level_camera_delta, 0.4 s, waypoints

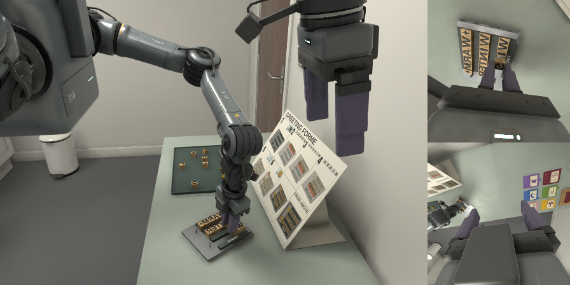R 143 165 365, 15 99 0, 5 -1 -100, 94. L 31 631 721, -8 99 11, 58 14 -81, 21. Base. Camera 697, -1 45 89, 100 2 0

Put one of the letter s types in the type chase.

R500500500 L500503500500500500491 B500500500
